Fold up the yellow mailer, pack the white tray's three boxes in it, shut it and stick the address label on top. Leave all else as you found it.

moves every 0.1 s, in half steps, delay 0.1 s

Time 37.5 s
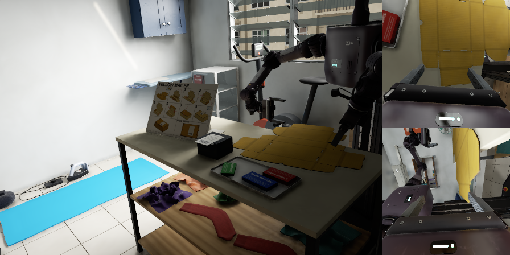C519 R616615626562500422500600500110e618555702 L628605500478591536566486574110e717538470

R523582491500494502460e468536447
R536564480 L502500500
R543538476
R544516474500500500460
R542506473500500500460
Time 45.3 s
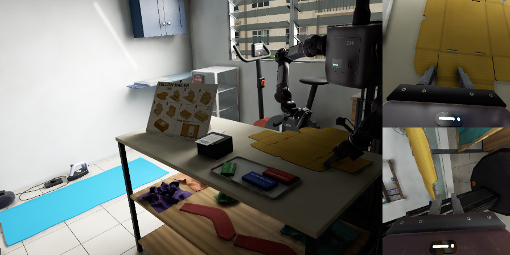C519 R658642619549545425475589538024e641552718 L623631503465578552583500556055e716545471

hold
hold
R500504498
R514522485498502501500
R526536470496504501500
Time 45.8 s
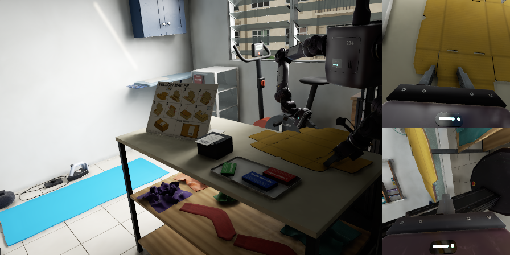C519 R659642618549545425475589538000e642553718 L623631503465578552583500556055e716545471

R531526460498504500500
R529510458
R530500456
R527490459
R518446478500498500500
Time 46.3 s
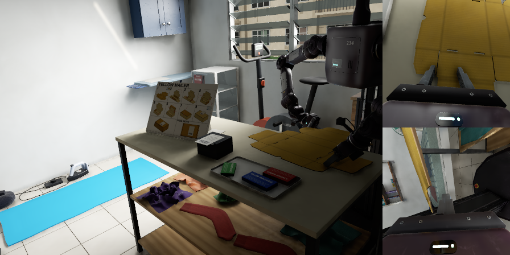C519 R667647608547544423476590537000e643563715 L623631503465578552583501556055e716545471

R509398496502494499500
R500376500503492497500
R493372494503490495500
R479376486503486495500
R466382479506482493500
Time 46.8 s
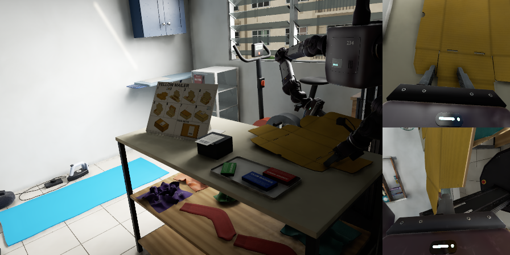C519 R669621605552545427476589538000e641550719 L623631503465578552583501556055e716545471

R455390472508478492500
R447394464508476492500e441550456
R437400457508480492500e424558435
R428408451506484493500e415550421
R419416445503492497500
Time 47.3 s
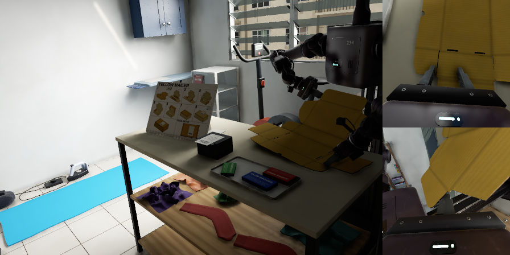C519 R656591597567547442473588540000e629555710 L623631503465578552583500556055e716545471

R410426438500500500500
R403440434498506501500
R398454431495508503500e443482432
R392468427495512505500e451468442
R391484425496518509500
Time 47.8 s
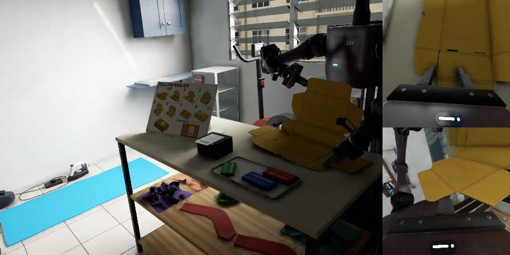C519 R631573580567547443473588540000e609558689 L623631503465578552583500556055e716545471

R389500425497524514500
R387514426498526516500
R388530428499528518500
R392546431499528520500
R399560435500526523500e488500458
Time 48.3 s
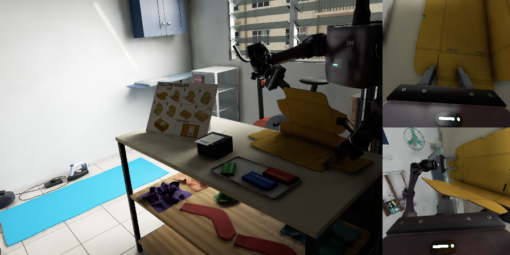C519 R601574560548553430471585544000e600553674 L623631503465578552583500556055e716545471

R404574439503524521500e490504456
R413586445503520519500e494514451
R423594452503518519500e497520454
R444582467504514517500
R464564481503510513500
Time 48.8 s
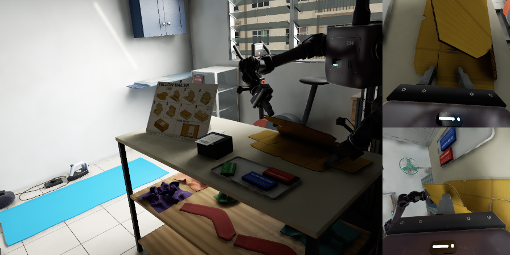C519 R576594543522561424465578552000e598555660 L623631503465578552583500556055e716545471

R472556487502510509500
R482544491502508507500
R508486508499498498500
R539426526495490488500
R558404541496486483500
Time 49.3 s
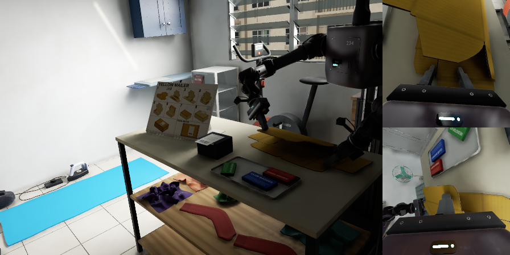C519 R572601541516562423464576554000e598557660 L623631503465578552583500556055e716545471

R569408546497484481500e500474541
R576418550497482481500
R585428556497480481500
R592438560499478481500
R597450564499476481500
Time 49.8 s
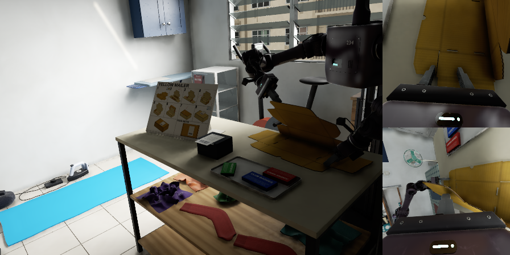C519 R590579553536556425469583547000e599554670 L623631503465578552583500556055e716545471

R600464571501474482500
R598478576501472482500e519500548
R590490585502474482500e525498556
R581500597504478484500e533484572
R561510608502482490500e544472585
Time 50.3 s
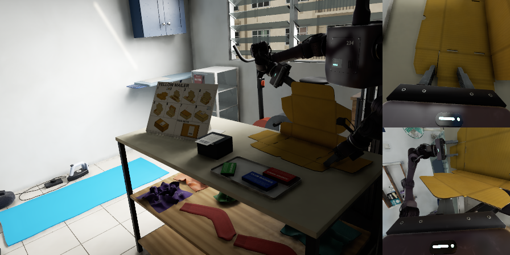C519 R616570573560549437473587541000e605554684 L623631503465578552583500556055e716545471

R541516607501488494500
R520512567
R507504522
R501500502500498498500
hold
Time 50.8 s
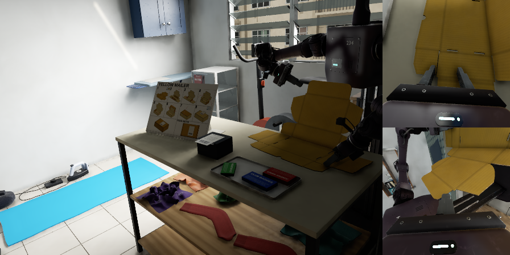C519 R626573593567547443473588540000e615549700 L623631503465578552583500556055e716545471

R500500500
R485498500501498504500 L507524514
R440490501503496521500 L507500514
R406484497501492537500e456446460 L499474514495500495465
R411498484499480545500e450424446 L458456510479500486500
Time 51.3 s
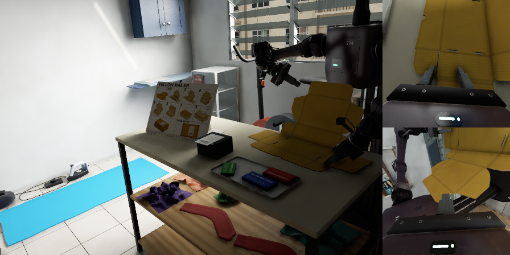C519 R620572593565552444467585541000e612547697 L623631504466579552583500556056e716545471

R432520468496468548500e449420431 L426452506462500478460
R456540454492458548500e458426423 L410464512459502473460
R472554446491452545500e465432419 L404478521459502473460e323508530
R479560443491450543500e471440412 L405494534463502476463e324476544
R481558444491450543500e477454410 L408504539466500479500e335460564
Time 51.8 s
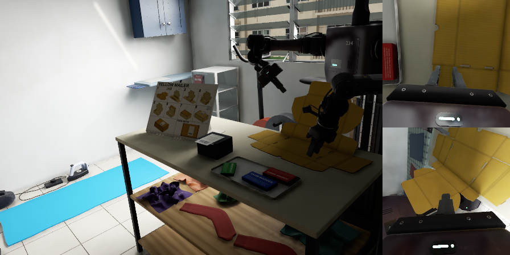C519 R603579583553575460425563517000e600527679 L604622507484595527584499555023e687551474

R486558443491450543500e482472409 L414514540468500481500e345454583
R490562440492452541500e488486410 L425520535473500485500e367456594
R506576442494456540500e491498413 L451532521482498491500e411472574
R526588445498460539500e494514416 L479544509491500496500e455490548
R542594447503464538500e497528415 L498540501498500500500e480500524
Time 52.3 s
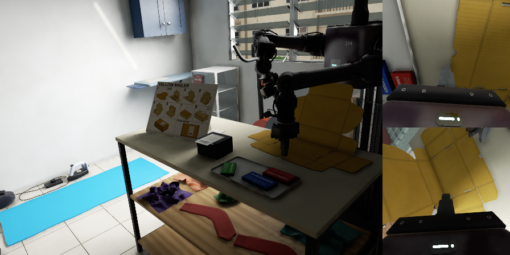C519 R599597566536590476408529473000e595519655 L582627516500600501584500555000e651540493

R550594451505470536500 L502528499e493504511
R546588456504474532500 L504514501
R538582464502478525500
R524574477502486515500 L503506503
R512562493500494506500
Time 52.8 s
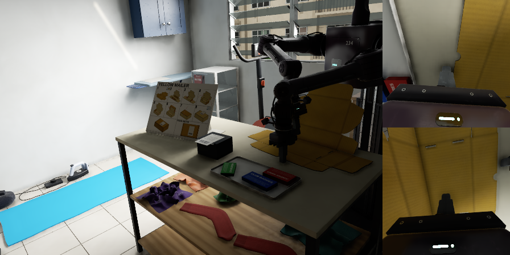C519 R610624553510599487416502446000e597529629 L581633516500600500583500555000e648539496

R504546499
R501532502500500502500 L505506503
R500524502 L511506507
R501530502500500500500 L517506513e500496498
R501532502 L521506516e501494496
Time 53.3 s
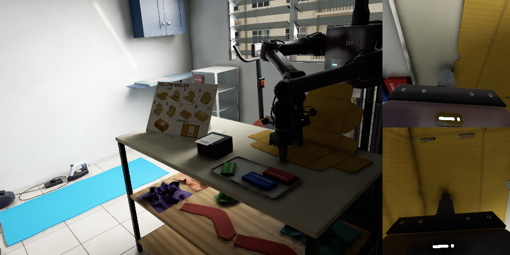C519 R611632552508599487417499445000e598532628 L582633516499600500583501555000e648539495

L517506513e505496495
L515506508e500496498
Le500500500
hold
hold
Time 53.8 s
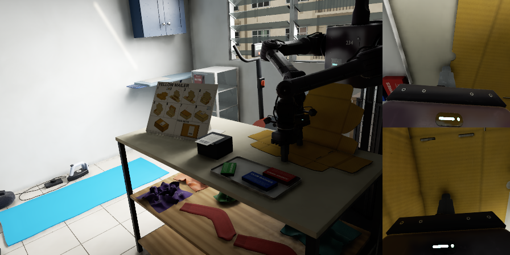C519 R611632552508599487417500445000e598532627 L584633517498600499583502555000e649537494

L514502510
L516498510
L516492510
L518486511e498490500
L518482511e496480501
